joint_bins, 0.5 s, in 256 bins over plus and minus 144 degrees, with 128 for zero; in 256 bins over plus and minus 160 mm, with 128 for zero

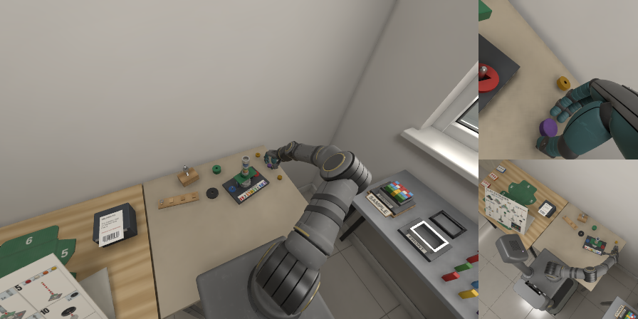R joints 67 67 41 82 -12 17 -50, 532 -267 14, 3 3 -100, 100 9 3, 31, tips 13 18 105, 18 61 106, 4 61 105. Torso joints 578. Base. Camera 12 126 749, 62 -27 -74, -40 -92 0

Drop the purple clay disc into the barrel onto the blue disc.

128 128 128 128 128 128 128 40 128 134 128 128 118 128 128 121 128 128 128 128 128
